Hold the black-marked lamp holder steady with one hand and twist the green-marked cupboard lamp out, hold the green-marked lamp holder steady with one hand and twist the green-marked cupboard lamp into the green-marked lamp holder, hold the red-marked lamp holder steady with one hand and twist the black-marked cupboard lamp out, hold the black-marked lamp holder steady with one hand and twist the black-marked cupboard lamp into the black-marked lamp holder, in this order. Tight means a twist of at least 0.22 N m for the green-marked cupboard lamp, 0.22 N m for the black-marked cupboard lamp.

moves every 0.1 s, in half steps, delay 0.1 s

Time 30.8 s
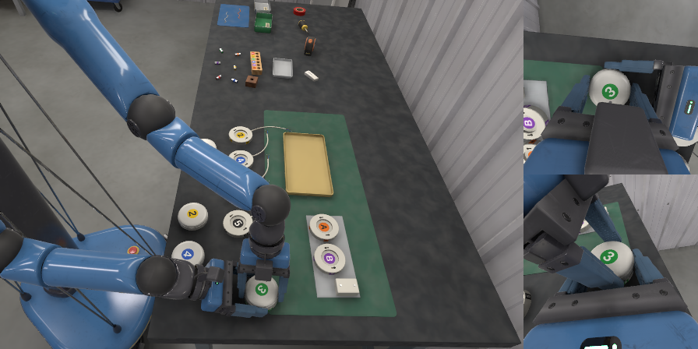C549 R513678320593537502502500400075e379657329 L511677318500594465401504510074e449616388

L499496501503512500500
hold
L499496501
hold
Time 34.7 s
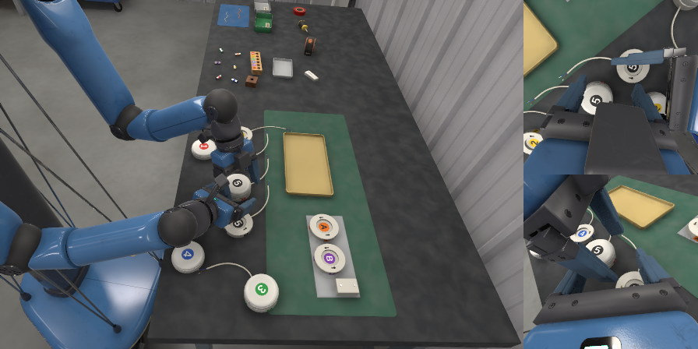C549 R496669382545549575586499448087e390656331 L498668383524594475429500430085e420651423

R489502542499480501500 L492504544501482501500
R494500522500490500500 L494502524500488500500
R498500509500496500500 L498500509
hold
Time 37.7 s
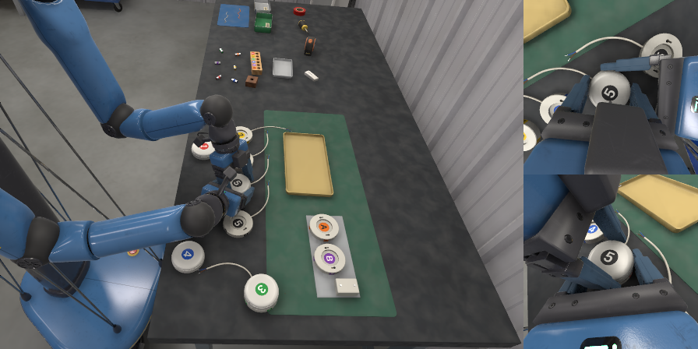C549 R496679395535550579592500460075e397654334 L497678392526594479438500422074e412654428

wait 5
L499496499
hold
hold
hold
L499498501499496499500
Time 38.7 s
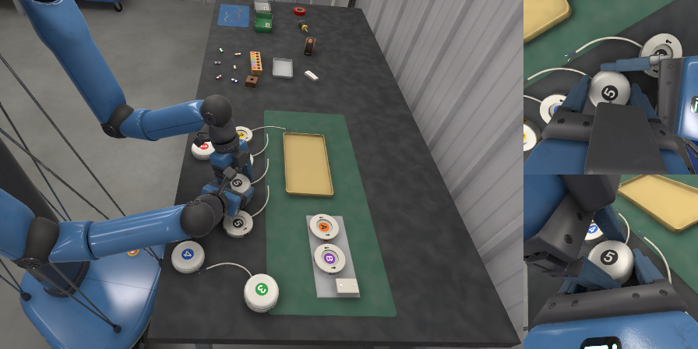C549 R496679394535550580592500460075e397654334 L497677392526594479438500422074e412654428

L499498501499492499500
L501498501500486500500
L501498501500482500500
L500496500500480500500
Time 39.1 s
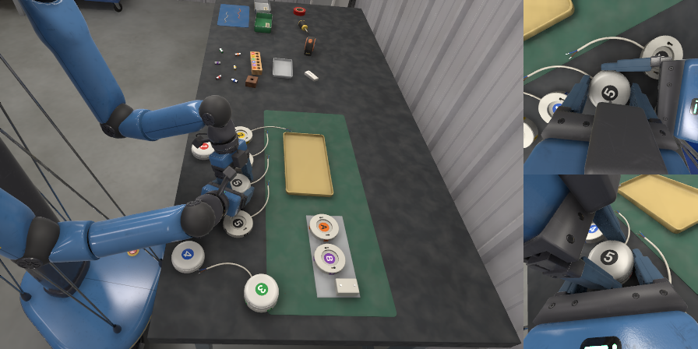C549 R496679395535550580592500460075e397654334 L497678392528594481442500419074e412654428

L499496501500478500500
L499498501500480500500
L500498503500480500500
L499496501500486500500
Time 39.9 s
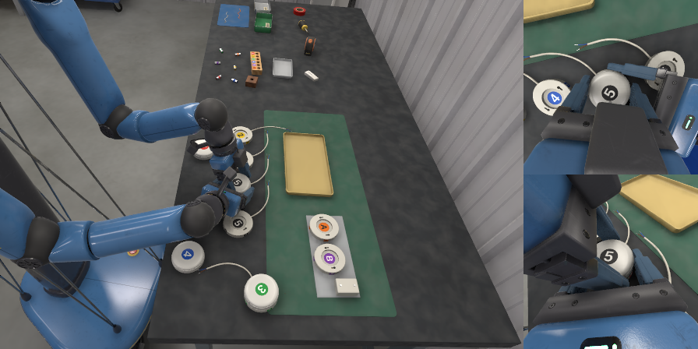C549 R496679394535550579592500460075e397654334 L498676392531594487461500408074e412654427

L499498501500502500500
hold
hold
hold
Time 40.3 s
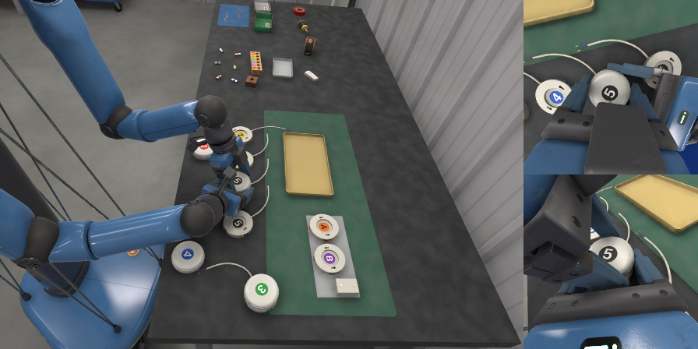C549 R496679395535550579592500460075e397654334 L497675392532594486460500408074e412654427

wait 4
R500500500499500501512
hold
hold
hold
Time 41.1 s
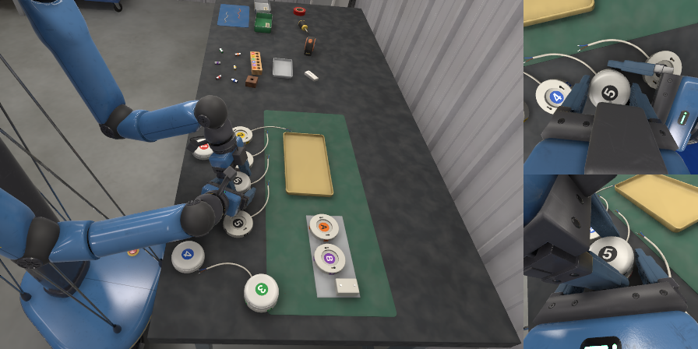C549 R496679395535550579592500460087e397654334 L497675393531594487460500408074e412654427

R497492497 L500492500
R495478493 L500482500
R495466479503500500500 L500468492500498500500
R494454459 L500456476500496500500
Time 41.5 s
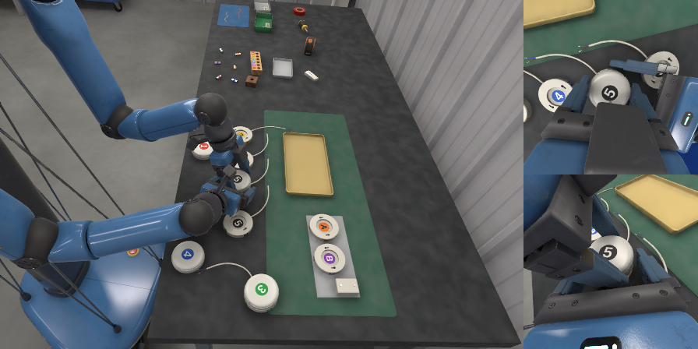C549 R495676393535550579592500460087e396654334 L497673393531594487460500408074e412654427

R494462438504500498500 L503462452500494500500
R499486415508500497500 L505482423501490501500
R504504404510498495500 L504498409501488501500
R505508405510500495500 L506502408500486500500
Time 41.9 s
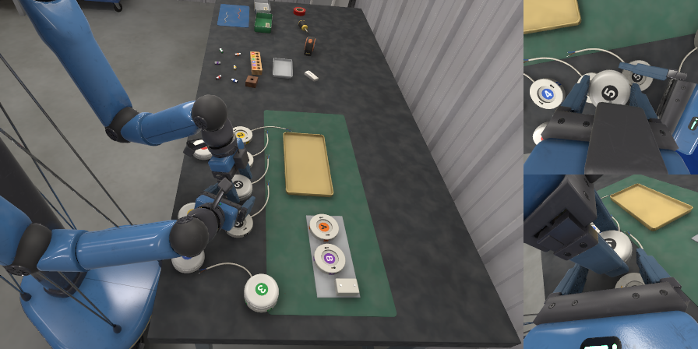C549 R495670378536546581591501460087e395655330 L498667380532594489466501406074e418652421

R505506423508500497500 L504502425500488500500
R502504450504500498500 L500500449499494501500
R500502473501500499500 L500498473497498500500
L500498492499498499500
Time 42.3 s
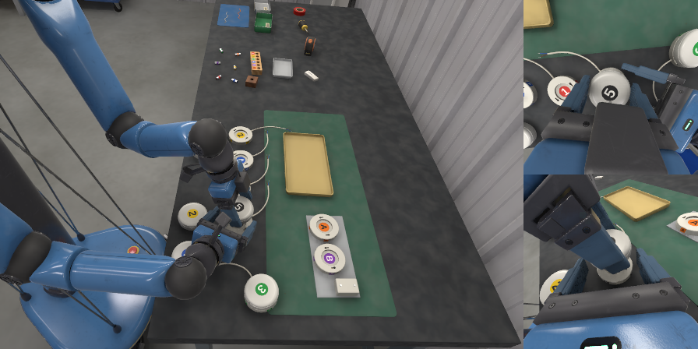C549 R496672362537540584592500460087e395655326 L499667365532594492473500404074e422648412

R500500500
L500500500
hold
hold
hold
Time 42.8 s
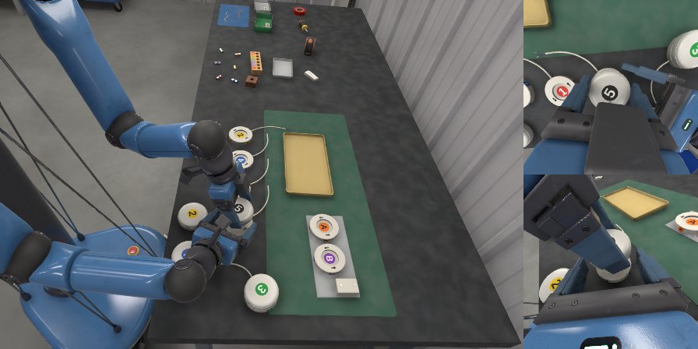C549 R496672362537541584592500460087e395655326 L499667365532594492474501404074e422648412

hold
R502508507 L499508501
R505518515 L500520500
R508524518 L501528501
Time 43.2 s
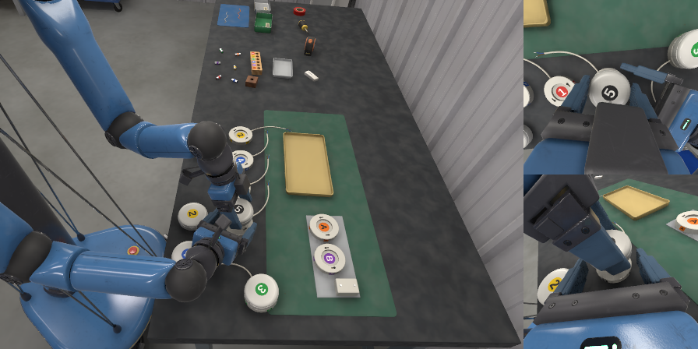C549 R496673363536541584592500460087e396655326 L499669365532594492474501404074e422648412

R509524517 L501528501
R506520514 L500524500
R502516510 L499518501
R500510503 L499510501
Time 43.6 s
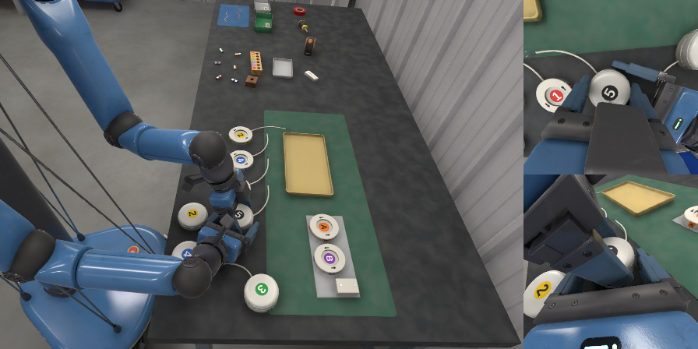C549 R498678367536541584592500460087e397654327 L499675365532594492474501404074e421649413

hold
hold
R500498500500500500486
hold
hold
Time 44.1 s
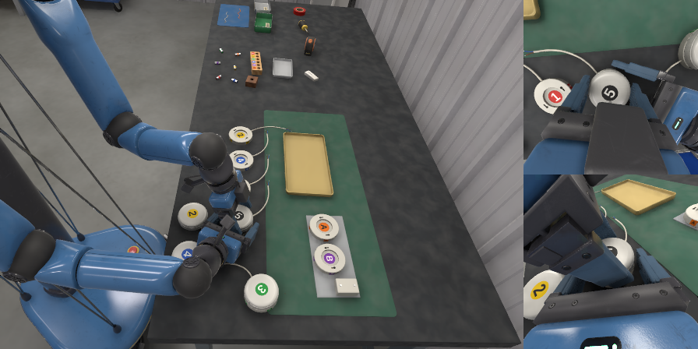C549 R498679367537541584592500460087e397654327 L499676365532594492474501404074e420649414

L499498499
R500500500500500500496
hold
hold
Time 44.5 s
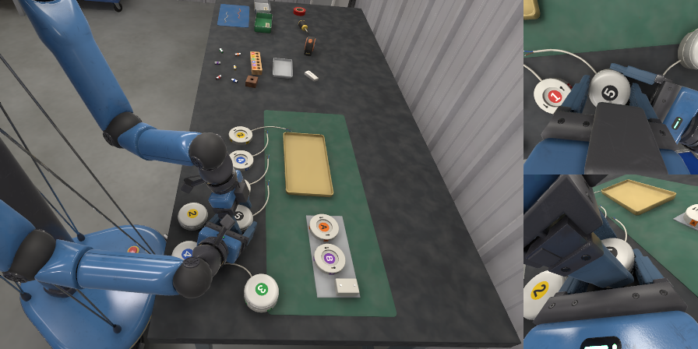C549 R498679367537541584592500460075e397654327 L499675365533594492474501404074e420649414

hold
L500506500
L500512500
L500510500500504500500
L499506501500506500500
L499508501500508500500
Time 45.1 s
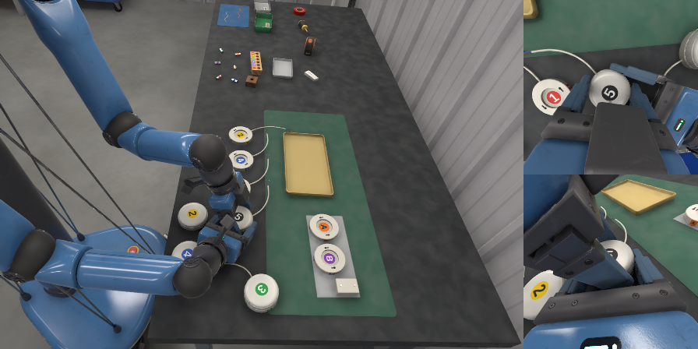C549 R498679367537541584592500460075e397654327 L499677365532594491472501404074e420649414

L500508500500508500500
L501508501500508500500
L501508501500510500500
L500504500500514500500
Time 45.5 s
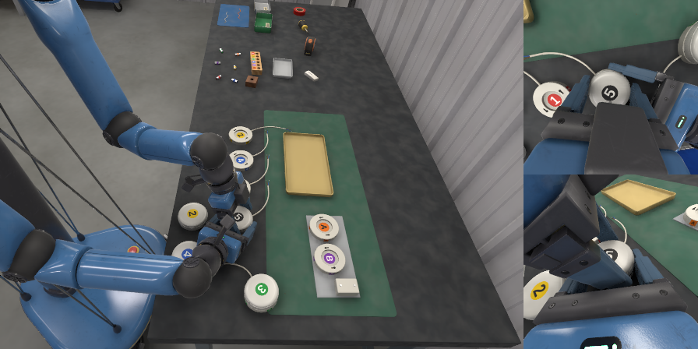C549 R498679367537541584592500460075e397654327 L499677365532594489467500406074e420650414

R499500499500498500490 L499500499500518500500
L499500499500522500500
L499500499500524500500
L499500499500522500500
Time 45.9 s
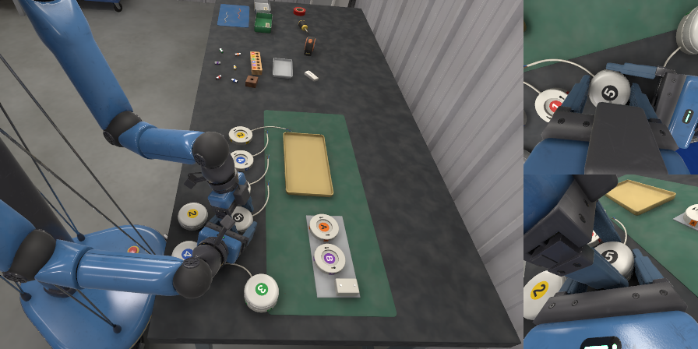C549 R498679367537540584592500460075e397654327 L499678364530594485456500410074e420650415

L499500499500522500500
L499500499500518500500
L499500499500516500500
L497500500500514500500
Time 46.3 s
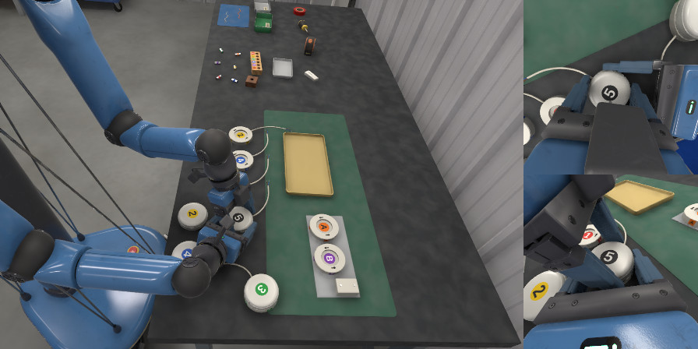C549 R498679367538540583591500458075e396655327 L499678364528594481444500417074e420650416

L497498500500514500500
L499496501
R499500501 L500494500
L500492500
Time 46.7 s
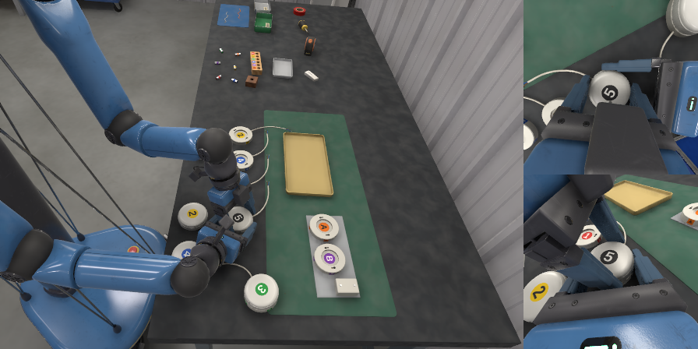C549 R498679367539540583590500457075e395655327 L499678364527594480440500420074e420650416

hold
hold
R497502500 L497498500
R497502500499494499512 L497500500500508500511
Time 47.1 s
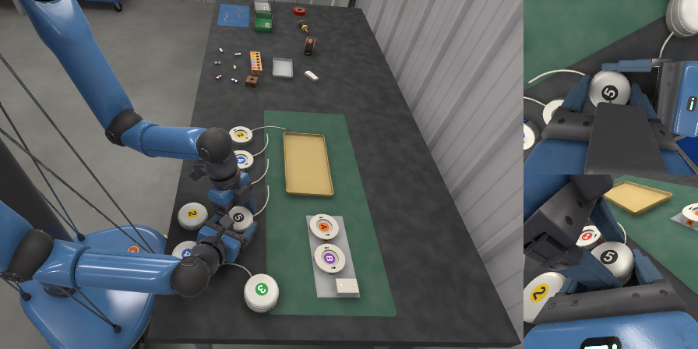C549 R498679367539540583590501457075e395655327 L499677364527594480440500420074e420650416

hold
hold
R499500501500492500500
hold
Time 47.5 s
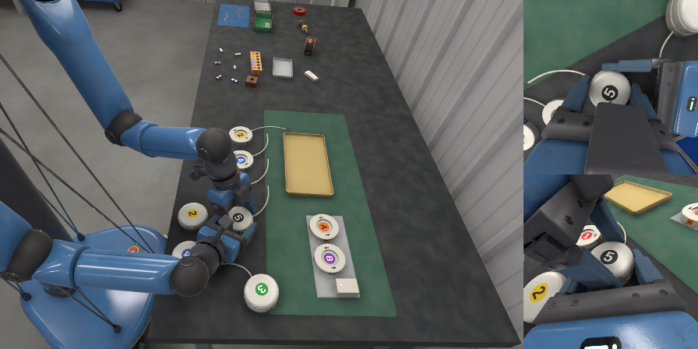C549 R498679367540540582590500457077e395655327 L499678364527594480440500420076e420650416

R500498500
R499496499 L500498500
R497484497 L500486500
R495470493 L500466500
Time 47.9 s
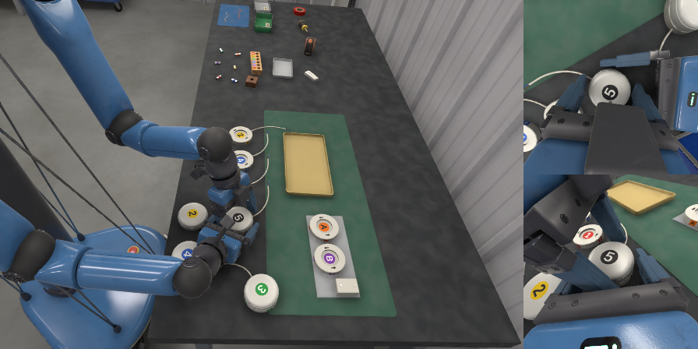C549 R498679367537540584592500460087e396654327 L499677364526594479438500422085e420650416

R494448486 L500442500
R492428482 L499424499
R489416479 L499414499
R490416478 L500416500
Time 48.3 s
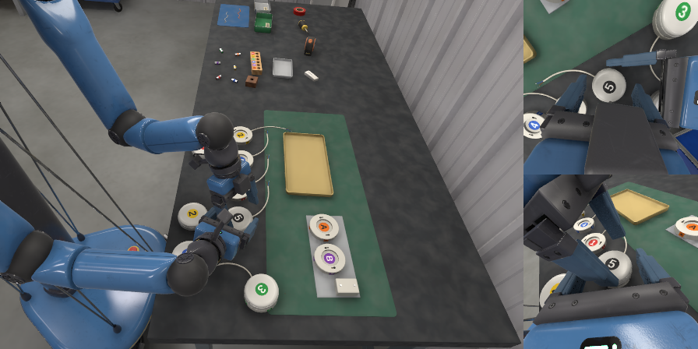C549 R497668364537541584592500460087e396654326 L499665364527594479438500422085e424648414

R494432483 L500434500
R495456490 L500458500
R497480494 L500480500
R499494499
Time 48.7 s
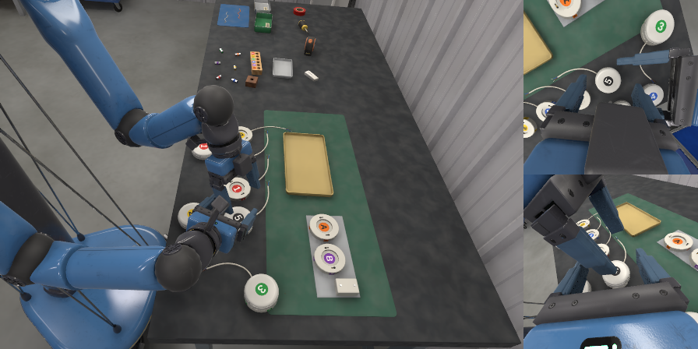C549 R495653360537541584592500460087e398654325 L499651364527594479438500422085e429644410

hold
hold
R500516503 L500516500500498500500
R503534506 L500536500
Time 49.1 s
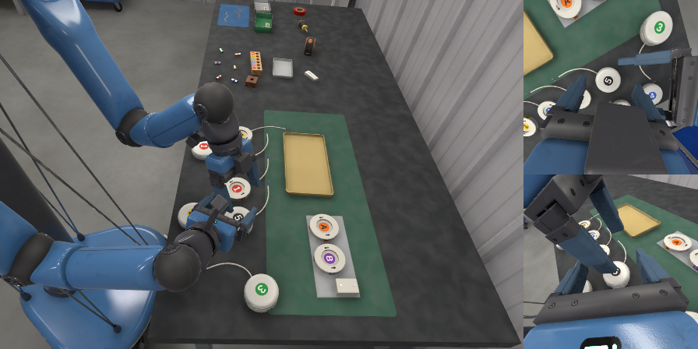C549 R495653360537540584592500460087e398654325 L499651364527594479438500422085e430644410

R503556508 L499560501500496500500
R505570510 L499574501500494500500
R503562508 L499564501499494499500
R502542504 L500544500
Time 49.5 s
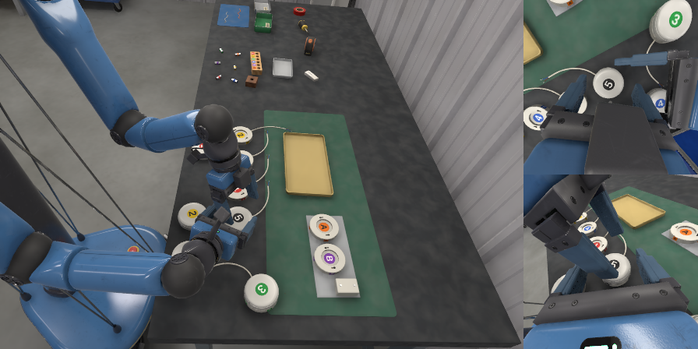C549 R496666362536540584592500460087e396654326 L499664364527594480441500420085e425647413

R500522503 L500522500
hold
hold
hold
hold
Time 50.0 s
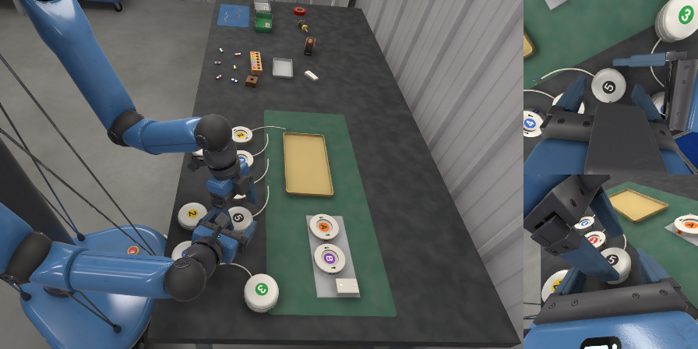C549 R496670362537540584592500460087e396655326 L499669364528594480441500419085e422649415

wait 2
R502512507 L500512500
R506524514 L500526500
R506530517 L499530501500498500500
R508530515 L500530500
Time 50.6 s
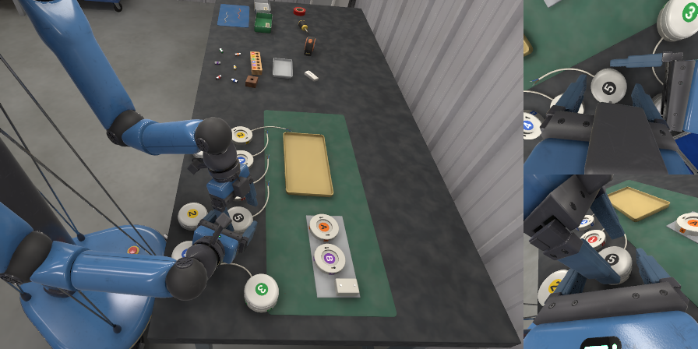C549 R496673364537540584592500460087e396655326 L499671364528594480441500419085e421649415

R505526513 L500526500
R503520508 L500520500
R502510504 L499512501
hold
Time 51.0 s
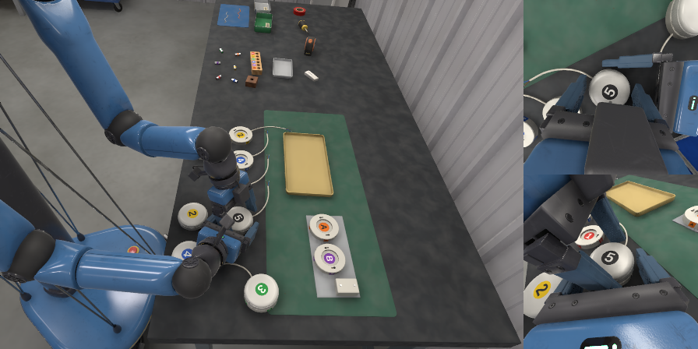C549 R498679367537540584592500460087e397654327 L499677364528594480442500419085e420650416

L500498500
R499500499499500501486 L500498500500500500482
hold
hold
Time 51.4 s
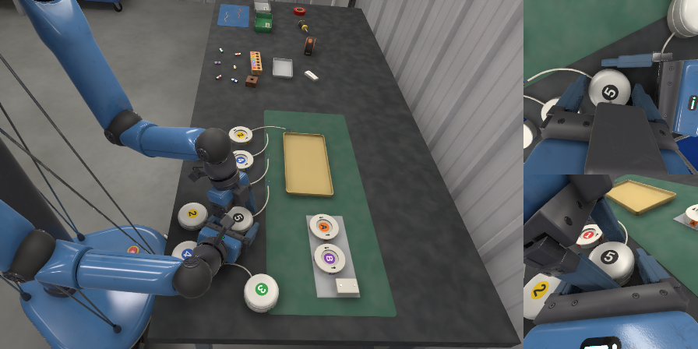C549 R498679367536541584592500460087e397654327 L499678364528594480442500419085e419650417

hold
hold
hold
R499498501500500500496
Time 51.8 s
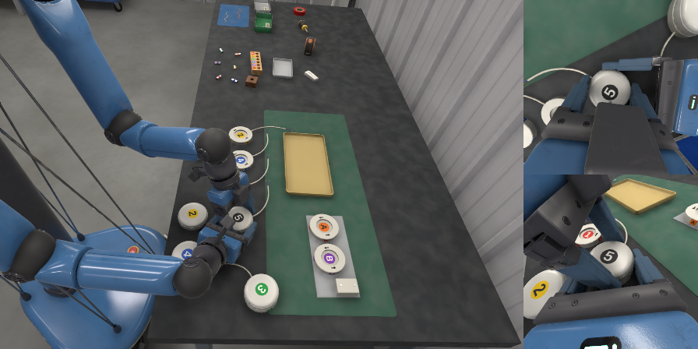C549 R498679367536541584592500460075e397654327 L499678364528594480442500419074e419650417

L500498500500500500490
hold
hold
R500500500
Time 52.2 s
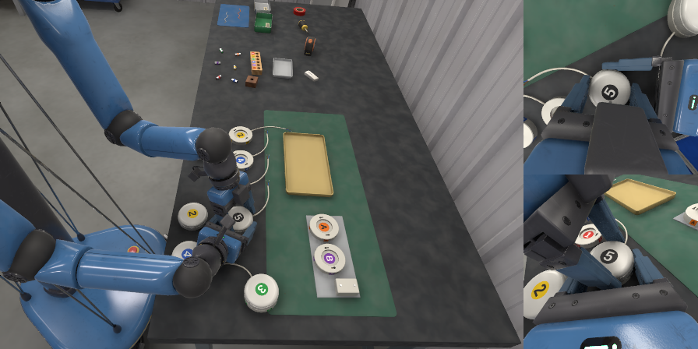C549 R498679367536541584592500460075e397654327 L499678364527594480442500419074e420650417

hold
hold
hold
L500500500500496500500
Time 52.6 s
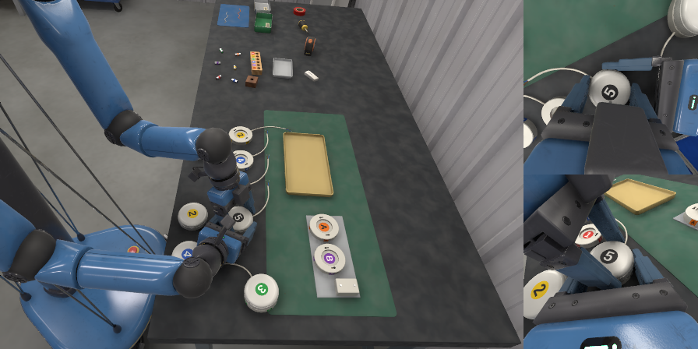C549 R498679367536541584592500460075e397654327 L499678364528594480442500419074e420650417

L500500500500492500500
L500498500500486500500
L501498501500482500500
L501498501500480500500
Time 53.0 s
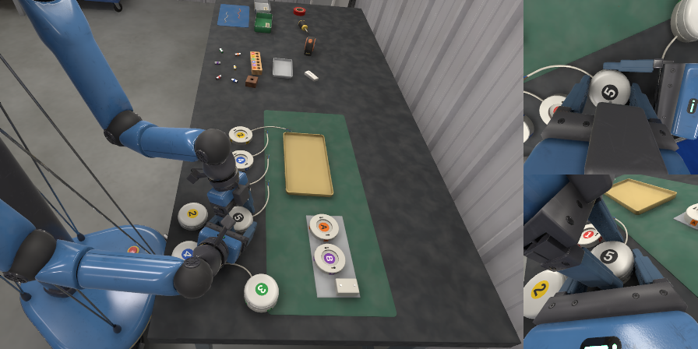C549 R498679367536541584592501460075e397654327 L499678364529594482448500415074e419650416

L501500501500478500500
L500500500500478500500
L500498500500480500500
L500498500500486500500
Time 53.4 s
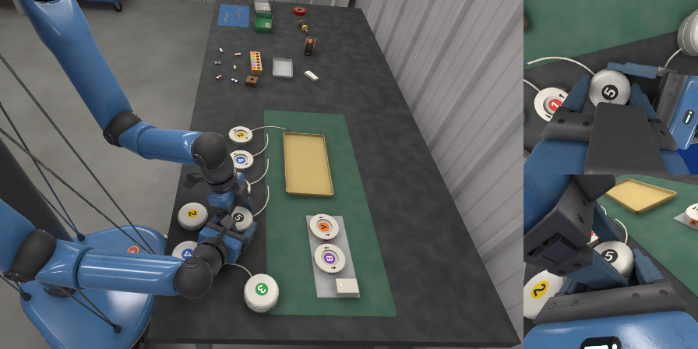C549 R498679367536541584592501460075e397654327 L499678365531594487461500408074e419650415

L500496500500492500500
L500490500500498500500
L500486500499502499500
hold
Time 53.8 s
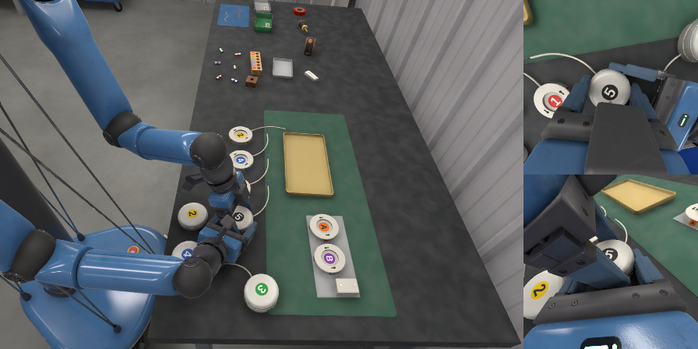C549 R498679367537541584592500460075e397654327 L499676365532594488466500406074e420650415

L500496500500502500500
hold
hold
R499500501500500500512 L500500500
hold
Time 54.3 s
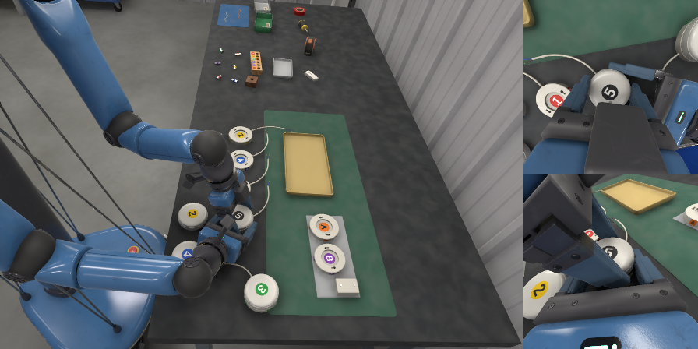C549 R498679367537541584592500460075e397654327 L499676365532594488465500406074e420650415

hold
hold
hold
hold
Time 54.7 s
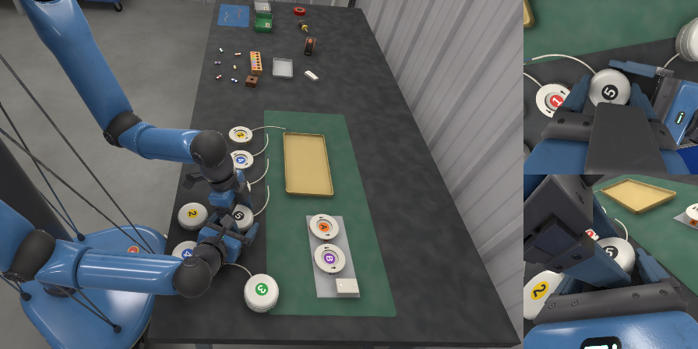C549 R498679367537541583592500460087e397654327 L499676365532594488465500406074e420650415

R499496499 L499498501
R497486494 L499488501
R495474493 L499476501
R493460502 L498462514
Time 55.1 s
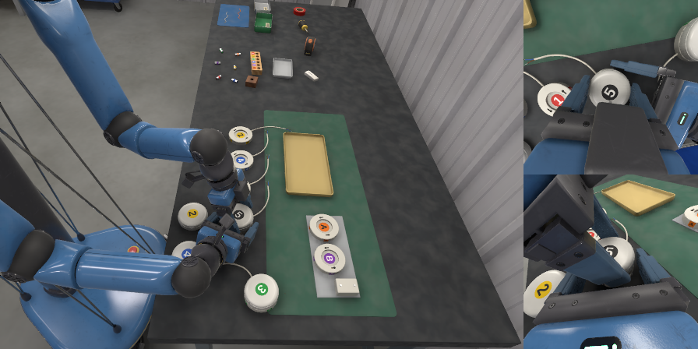C549 R497677366537541583592500460087e396655327 L499674365532594488465500406074e420650415

R489454515497502500500 L497454536
R488472549493504502500 L497470565500498500500
R490496580490504505500 L494492589
R491508590490504505500 L493502597
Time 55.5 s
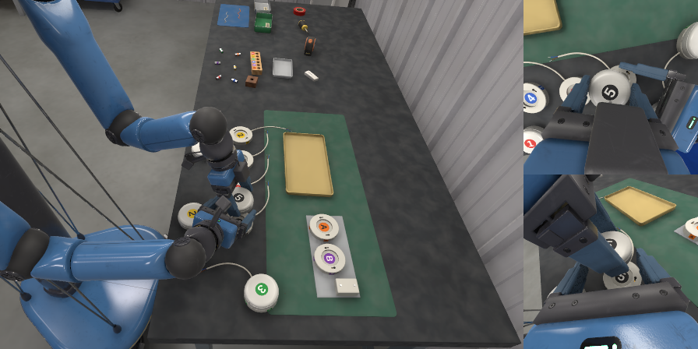C549 R495670373538544581591500458087e394655328 L499667375532594488466500406074e420650417

R493508582493504505500 L494502587501498501500
R494506560494504503500 L496502564
R496502534 L496500537
R498502514 L499500516
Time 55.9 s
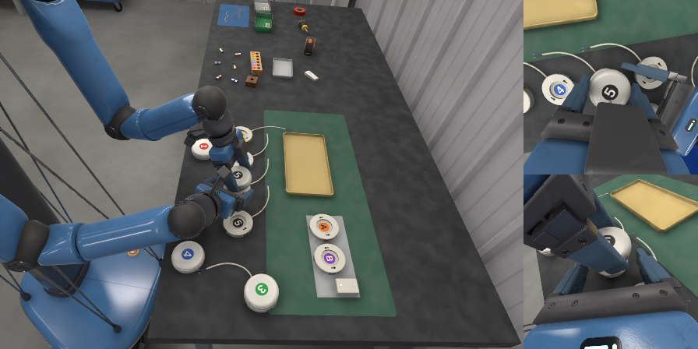C549 R494672389539550577589500455087e393655332 L497667392532594488466500406074e416653425

R499500504500500500500
hold
hold
R500500500
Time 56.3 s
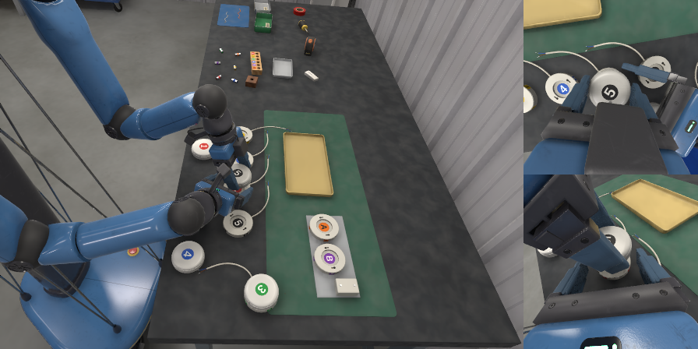C549 R494672390539550577589500455087e393655333 L497667393531594489466500406074e415653425

hold
hold
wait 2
R502508507 L499510499
R506516514 L499520499
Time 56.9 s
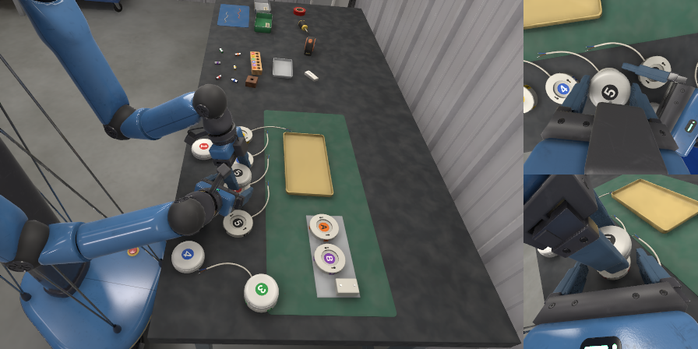C549 R494672390539550577589500455087e393655333 L497667393532594489466500406074e415653425

R508522515 L499526499
R508524515 L500530500499500499500
R508522512 L500526500
R505516510 L500518500
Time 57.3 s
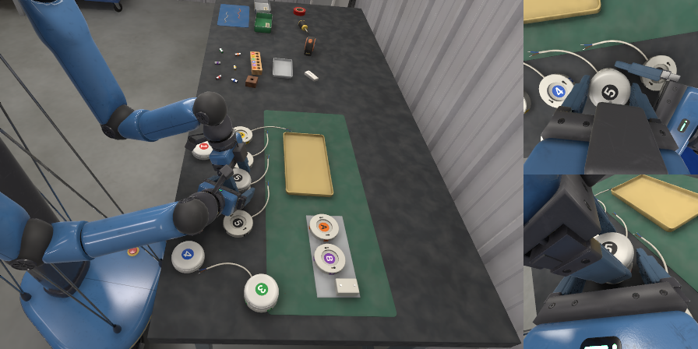C549 R495677393539550577589500455087e394655333 L497673393532594489466500406074e413654426

R502508504
L497502500
hold
R499498499500500500486
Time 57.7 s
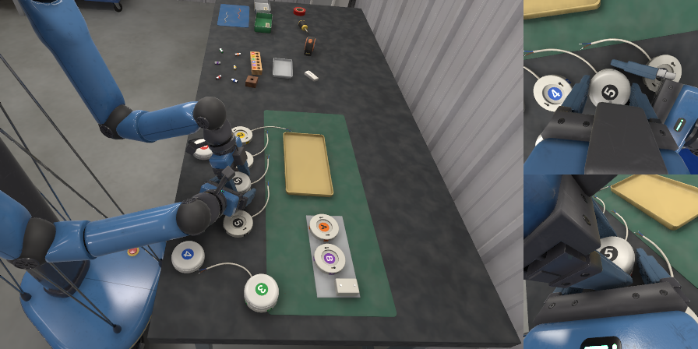C549 R496679395539550577589500455087e395655334 L497676393532594488466500406074e411654427

hold
R500500500
hold
hold
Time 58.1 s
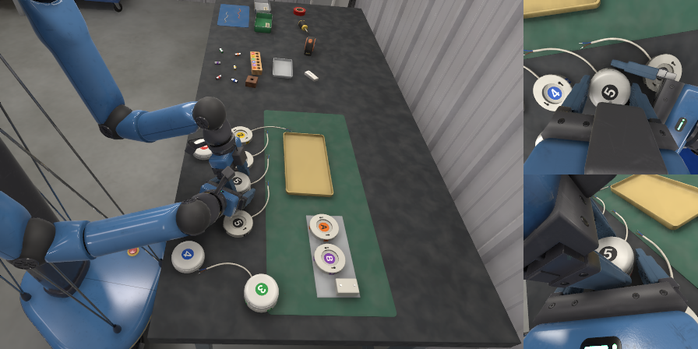C549 R496679394539550577589500455077e395655334 L497676393532594488466500406074e411654427

R500498500500500500496
hold
hold
hold
R500500500
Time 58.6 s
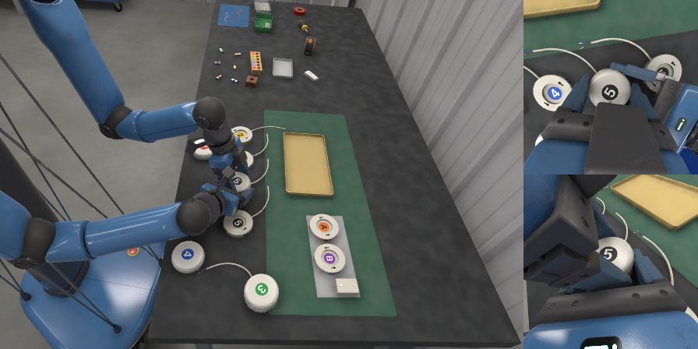C549 R496679394539550577589500455075e395655334 L497676393532594488466500406074e411654427

hold
hold
hold
L500500500
L500506500
